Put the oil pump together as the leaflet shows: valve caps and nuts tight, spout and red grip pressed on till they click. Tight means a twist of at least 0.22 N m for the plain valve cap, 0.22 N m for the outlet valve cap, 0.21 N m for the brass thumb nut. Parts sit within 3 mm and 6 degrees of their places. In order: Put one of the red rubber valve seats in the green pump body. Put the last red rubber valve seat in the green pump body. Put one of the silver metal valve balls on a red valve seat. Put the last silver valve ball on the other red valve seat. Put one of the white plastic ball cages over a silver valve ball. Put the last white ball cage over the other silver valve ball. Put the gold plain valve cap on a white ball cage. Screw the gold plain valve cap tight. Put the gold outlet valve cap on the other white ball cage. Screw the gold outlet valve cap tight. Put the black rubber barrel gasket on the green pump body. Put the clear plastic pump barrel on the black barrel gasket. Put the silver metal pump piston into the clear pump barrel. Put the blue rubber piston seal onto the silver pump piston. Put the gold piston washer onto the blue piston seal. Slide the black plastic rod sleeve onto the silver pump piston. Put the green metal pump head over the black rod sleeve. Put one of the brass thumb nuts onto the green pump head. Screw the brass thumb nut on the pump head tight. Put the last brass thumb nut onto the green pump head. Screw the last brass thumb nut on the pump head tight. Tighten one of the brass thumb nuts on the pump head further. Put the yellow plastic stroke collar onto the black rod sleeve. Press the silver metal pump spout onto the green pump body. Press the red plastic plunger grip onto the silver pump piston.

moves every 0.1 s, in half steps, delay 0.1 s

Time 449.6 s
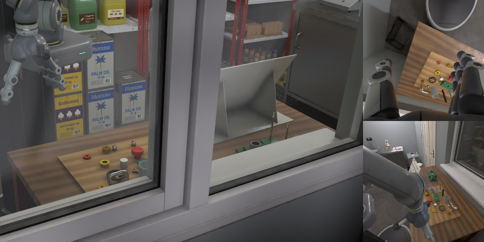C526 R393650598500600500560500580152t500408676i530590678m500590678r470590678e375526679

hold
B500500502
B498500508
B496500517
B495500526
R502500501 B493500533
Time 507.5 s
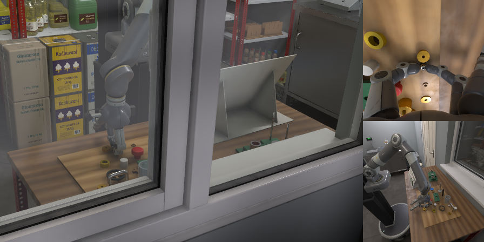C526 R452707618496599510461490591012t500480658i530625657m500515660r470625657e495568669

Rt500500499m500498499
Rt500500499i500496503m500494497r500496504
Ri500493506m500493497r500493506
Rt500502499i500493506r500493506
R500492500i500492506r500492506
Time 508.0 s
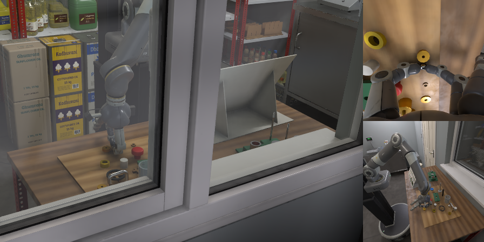C526 R452707618496599510461490591010t500480658i530620661m500514659r470620661e495568669

R500484500i500492506r500492506
R500478500t500503498i500492506r500492506
R504474501i500492505r500492505
R512464496i500493505m500496499r500494504
R523456488500498500500
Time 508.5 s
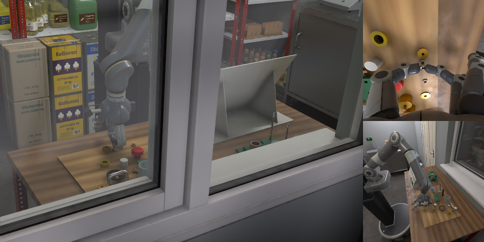C526 R453701618496599509461490591010t500481658i530608670m500514659r470608669e496564672

R545454479500494500500i500496502r500495503
R565456469500490500500t500503499i500499500m500495498r500497502
R578456462500488500500
R585454460500488500500i500498501r500498501
R586452461500486500500i500496502r500499500
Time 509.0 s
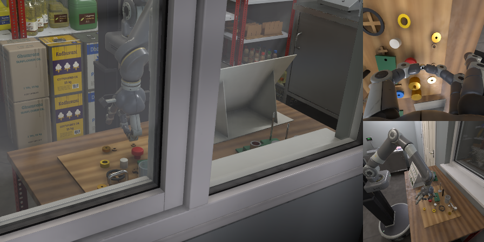C526 R469689611495600508454490588009t500481658i530605671m500514660r470604672e503561679

R584452462500486500500
R576456466500488500500i500497501r500499500
R571462471500490500500r500497501
R566464478501490498500
R564464483501490498500
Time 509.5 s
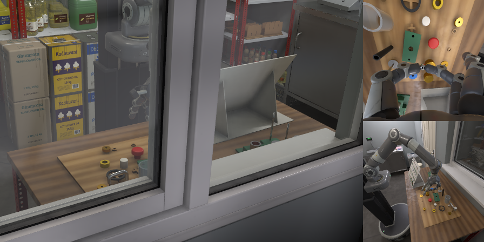C526 R491677602494600508444490582009t500481658i530600674m500514660r470601673e509561683

R561468486500492500500
R556474491500492500500
R552484494500492500500
R554492497501492498500
R557504500501492498500
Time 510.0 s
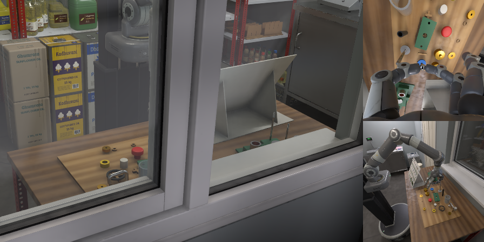C526 R505670599493600507438490578009t500481658i530600674m500514660r470600674e513562685

R562514503500492500500
R577520508500490500500
R589524510500486500500
R592528515500486500500
R588526520498488499500
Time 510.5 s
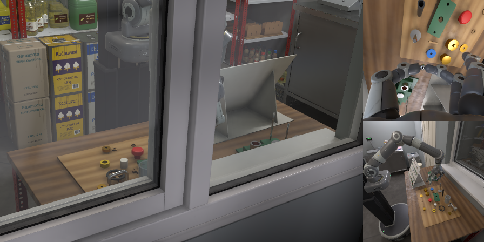C526 R527674601493599507430490570009t500481658i530600674m500514660r470600674e522568687

R587524529499486497500
R589524536501486498500
R593528539500486500500
R594528541500486500500
R589524542498488499500
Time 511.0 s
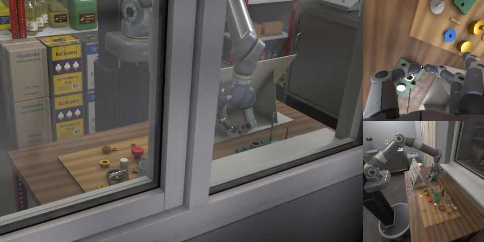C526 R549681609492599506422490562009t500481658i530600674m500514660r470600674e529572691

R579524536498490499500
R562526529501490498500
R546530521501492498500
R528528511
R511526506500498500500
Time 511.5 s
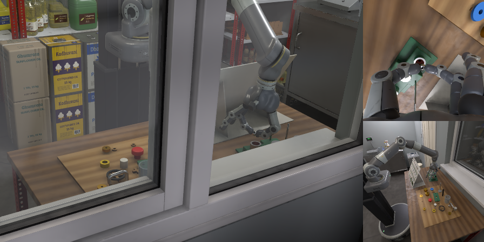C526 R569689618492600505416490554009t500481658i530600674m500514660r470600674e537579696

R502516501
hold
hold
hold
R500510500
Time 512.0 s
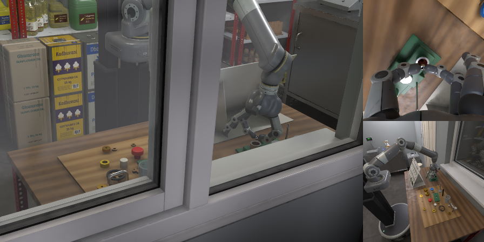C526 R571692619492600505416490553009t500481658i530600674m500514660r470600674e538581696

R499518502
R499518502
R500512500
R498506499
hold
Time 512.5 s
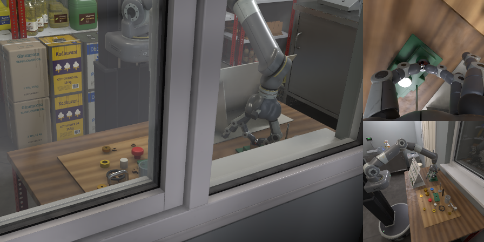C526 R571696619492599505416490553009t500481658i530600674m500514660r470600674e538583695

hold
R500500500t500502499m500496498
Rt500501500m500499500
Rt500499500m500501500
R500496500t500498500m500502500
R498482499t500496500m500504500
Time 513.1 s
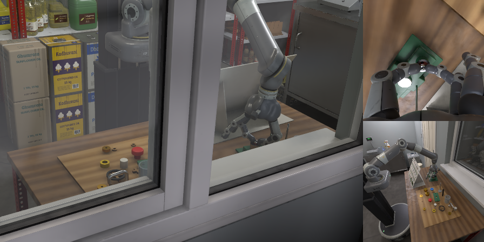C526 R570696619492600505416490553010t500481658i530600674m500514660r470600674e538583695

R496466499t500490500i500510494m500511500r500510494e489478501
R480462496t500490500i500517490m500513500r500517489
R461470491500498500500i500519488r500519488
R439478486i500515490r500515490
R422480481499498497500i500509493r500509493
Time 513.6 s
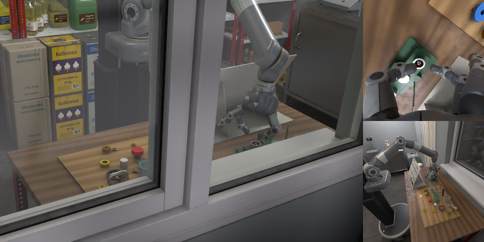C526 R564688618492600505415491552033t500471658i530617663m500527660r470617663e534575696

R411480477499496497500i500505496r500505496
R404478477499496497500
R406480478r500504496
R410480479500498500500i500502498r500502498
R413482478500496500500r500502498
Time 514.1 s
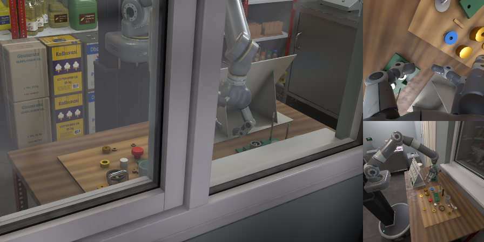C526 R540683611494600503414493550036t500469658i530623659m500528660r470623658e523564692

R413482478499496497500
R410480479
R406478480498498499500
R406480478498498499500i500503497
R407482476501498498500
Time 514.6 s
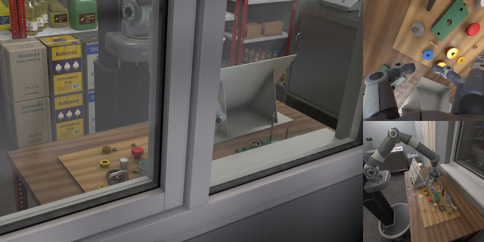C526 R515677605496600502412496547036t500469658i530623659m500528660r470623659e512557688

R409492476501496498500
R410506479
R416522481498498499500
R418536480499498497500
R416546479499498497500
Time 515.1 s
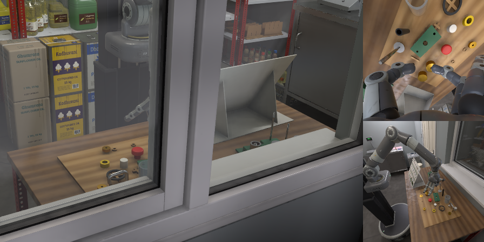C526 R491679599498600501411497545036t500469658i530622659m500528660r470623659e501558680

R414550480498498499500
R421546483498496499500
R430542483
R440534484498498499500
R451528488
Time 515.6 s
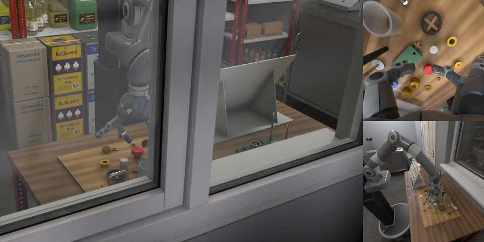C526 R471691594499600501410499543036t500469658i530622659m500528660r470623659e492564671

R465522493498500499500
R478516495
R490508497498500499500
hold
hold
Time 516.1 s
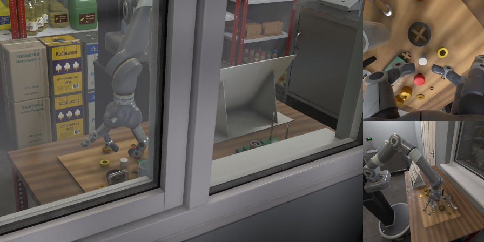C526 R462696591500600500409500542036t500469658i530622659m500528660r470623659e487568667

R500500500
R500502500
R500514500
R500526500
R500530500
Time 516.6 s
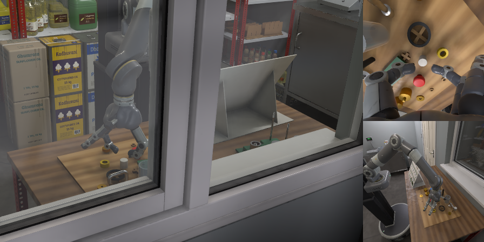C526 R462699591500600500409500542036t500469658i530622659m500528660r470623659e487570666

R502528501
R499526502
R499520502
R500510500
hold
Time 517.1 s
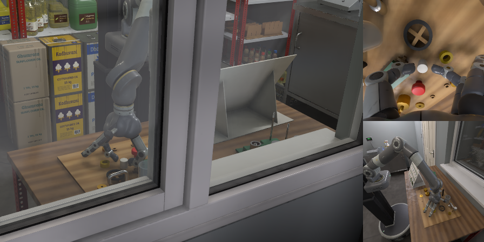C526 R462705591500600500409500542036t500469658i530622659m500528660r470623659e487573664

hold
Rt500504500i500502498m500495500r500502498
Rt500505500
Rm500495500
Rt500503500m500495500
Rt500503500m500495500
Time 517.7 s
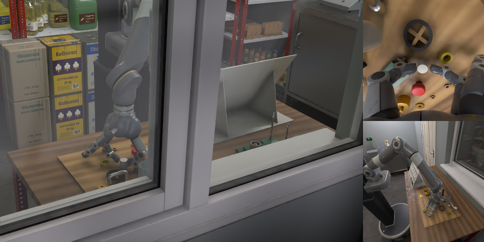C526 R462705591500600500409500542027t500474658i530621660m500524660r470622659e487573664

Rm500495500
Rt500500499m500495500
Rt500500499m500497498r500502498
Rt500502499i500500499m500495497r500499500
Rt500504498i500495504m500493496r500495504
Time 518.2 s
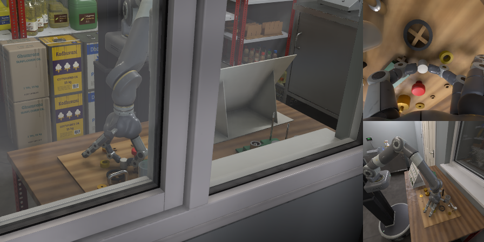C526 R462705591500600500409500542022t500474658i530621660m500519660r470621660e487573664

R500498500i500493506m500494497r500493506
R500484500t500506498i500493505m500493497r500494505
R504470501500498500500i500495503r500495503
R517458506500490500500i500496503r500495503
R533452509500480500500i500494504
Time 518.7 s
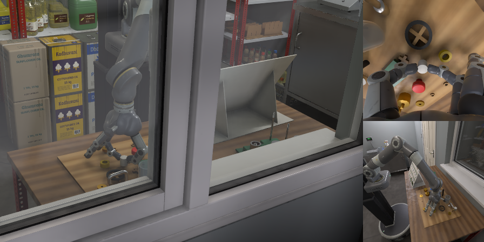C526 R463701592500600500409500540020t500475657i530610669m500519660r470609670e488569666

R556452514500468500500
R575458520502456501500i500498501m500492497r500504497
R589458525502448501500i500499501r500505497e517460537
R596458527502446501500i500498501
R593458524500448500500
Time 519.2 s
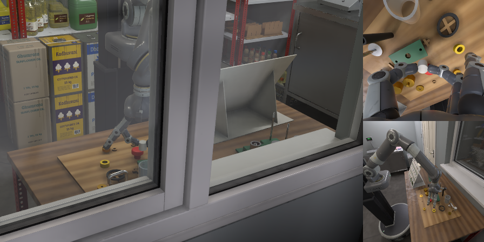C526 R482688597500600499400500503020t500475658i530607671m500519660r470604673e493558676

R589460523500450500500i500500499
R585460522502450501500i500499500
R585460524503450499500i500497501
R587460524503450499500i500494503
R589460525500448500500
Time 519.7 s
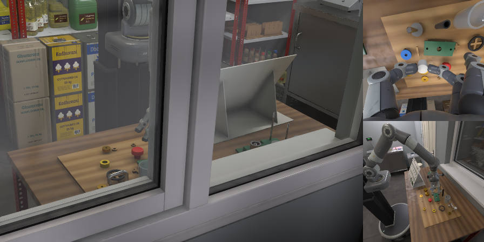C526 R506677604500600500411500455020t500475658i530602673m500519660r470608670e497551685

R583462523500452500500i500494503
R575466520502458501500
R564474517502464501500
R554480514501468498500
R552486515501470498500
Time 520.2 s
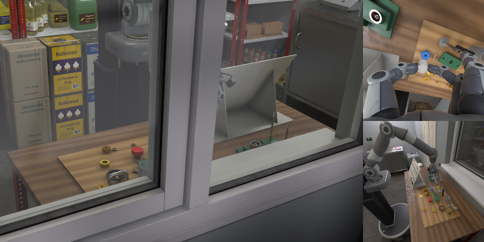C526 R525669609499600500434499425020t500475658i530596676m500519660r470608670e500548690

R552492515500470500500
R560496516500466500500
R568494518500460500500
R583492523502452501500
R597490525500446500500
